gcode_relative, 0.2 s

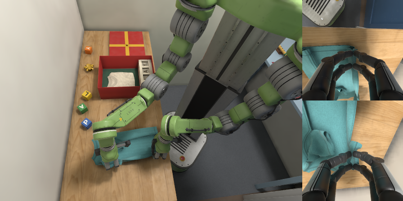R 594 -165 76, 15 15 -98, 52 83 21, 0, tips 19 -8 144, 18 7 144, -18 7 144, -18 -8 144. L 417 -32 41, 19 1 -98, 71 70 14, 0, tips 18 9 144, 18 -7 144, -18 -8 144, -18 7 144. Base. Camera 673 25 894, -47 -26 -84, -61 79 10

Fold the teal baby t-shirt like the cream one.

T1 G91 G1 X-5.8 Y-7.5 Z2.0 A1.2 B-0.4 C-2.5 S0.0
T2 G91 G1 X-1.6 Y-2.0 Z0.7 A0.4 B-1.1 C-0.1 S0.0
